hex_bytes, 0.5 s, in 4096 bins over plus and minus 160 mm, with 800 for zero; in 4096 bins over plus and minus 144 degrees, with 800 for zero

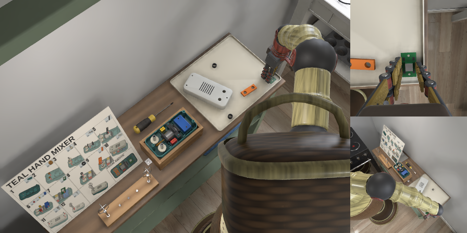R 392 1412 831, 0 100 1, 76 0 65, 29. Base. Camera 1439, -1 91 41, 100 1 0

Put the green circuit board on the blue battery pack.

800800800800800800E7C800800800
